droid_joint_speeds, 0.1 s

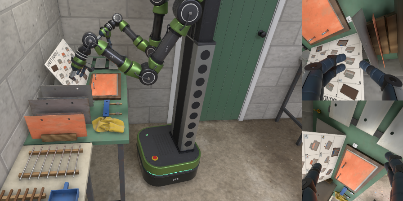R joints 37 -2 130 52 -88 142, 466 -333 985, 31 24 -92, -87 -33 -37, 126, tips 0 -75 145, 12 74 146, -12 74 147. L joints -8 22 108 -14 -96 -115, 629 113 1005, 20 -43 -88, 62 75 -22, 28, tips 0 23 146, 12 -22 147, -12 -22 147. Torso joints 622. Base. Camera 536 1246 1583, -24 -80 -56, -97 25 5

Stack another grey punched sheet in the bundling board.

[0.00, 0.00, 0.00, 0.00, 0.00, 0.00, 0.00, 0.000, 0.000, 0.000, 0.000, 0.000, 0.000, 0.000, 0.000, 0.000, 0.20, -0.09, 0.19, -0.35, 0.22, 0.24, 0.78, 0.000, 0.000, 0.000, 0.000, 0.000, 0.000, 0.000, 0.000, 0.000, 0.000, 0.000, 0.000, 0.00]
